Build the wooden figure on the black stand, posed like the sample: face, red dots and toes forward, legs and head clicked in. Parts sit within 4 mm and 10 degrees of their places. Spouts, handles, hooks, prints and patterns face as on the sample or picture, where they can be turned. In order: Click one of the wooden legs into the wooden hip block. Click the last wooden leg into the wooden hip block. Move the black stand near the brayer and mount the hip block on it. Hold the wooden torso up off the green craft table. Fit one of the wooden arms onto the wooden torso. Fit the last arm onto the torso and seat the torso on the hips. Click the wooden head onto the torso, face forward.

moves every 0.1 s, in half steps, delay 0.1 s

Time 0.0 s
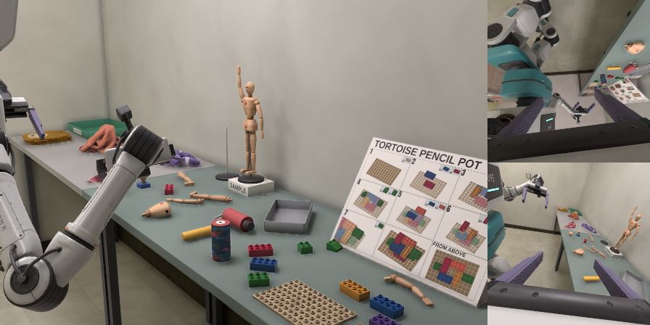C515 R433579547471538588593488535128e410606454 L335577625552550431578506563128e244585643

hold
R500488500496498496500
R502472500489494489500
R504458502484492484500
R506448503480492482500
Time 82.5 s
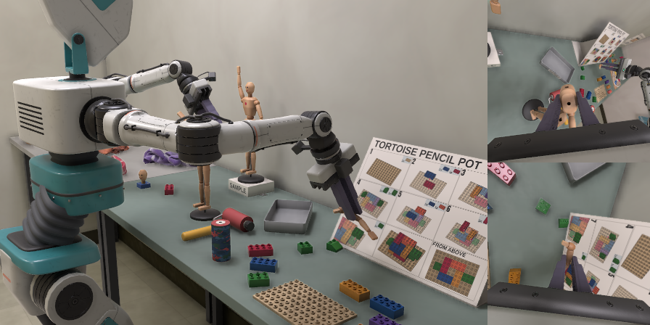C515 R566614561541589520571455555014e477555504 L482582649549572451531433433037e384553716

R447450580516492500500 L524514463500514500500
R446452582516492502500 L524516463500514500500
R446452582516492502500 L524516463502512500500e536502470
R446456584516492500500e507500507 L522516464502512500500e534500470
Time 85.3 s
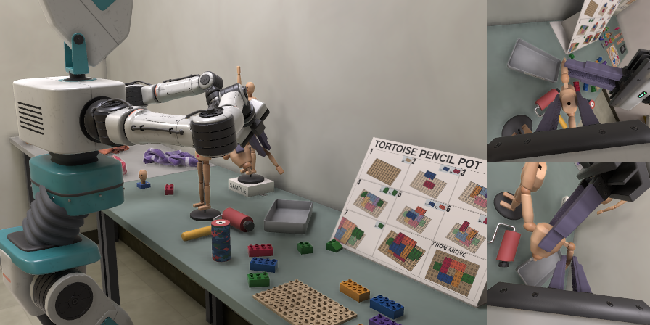C515 R514590631532568566558431543014e484553512 L495592627533574441511435425037e405557697

hold
hold
R490502499500496498500
R484504496
R484504496500496498500 L508496503
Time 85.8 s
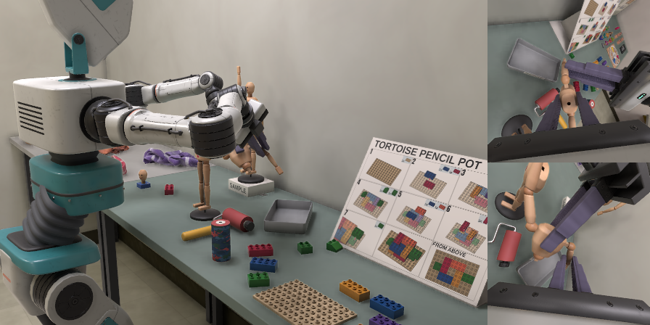C515 R513590631532567567557430543014e483553512 L495592627533574441511435425037e405557697

R486504496 L511496505
R486504498498496500500 L511496505
R486504498498494498500 L511496505
hold
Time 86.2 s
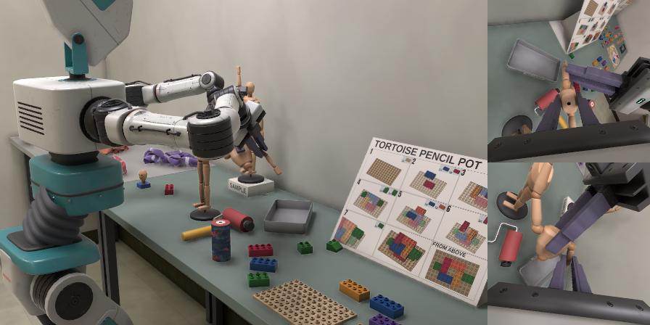C515 R512590630533567567556429543014e482553510 L496592627533574441511435425037e406557696

L511496507
hold
hold
R488506501499498506510 L506498505
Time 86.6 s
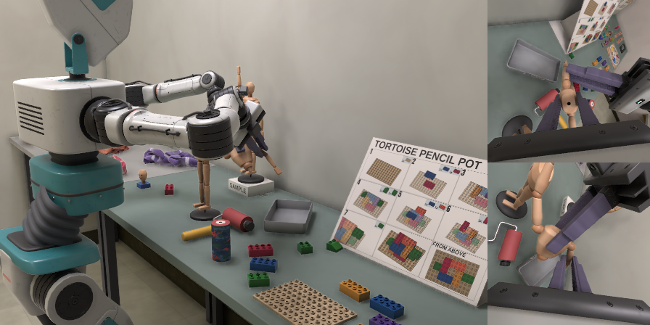C515 R512590630534566567555428543014e482553510 L496592627532574441511435425037e406557696

R492506501499500510509 L502498502
R496504502497500506500 L500498502
hold
hold
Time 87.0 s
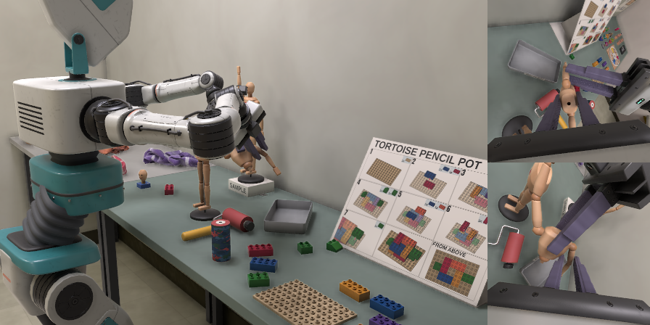C515 R511591630532568566559431543024e483553511 L496592628534574441511435425037e405557697

hold
hold
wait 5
B499500495
B499500481
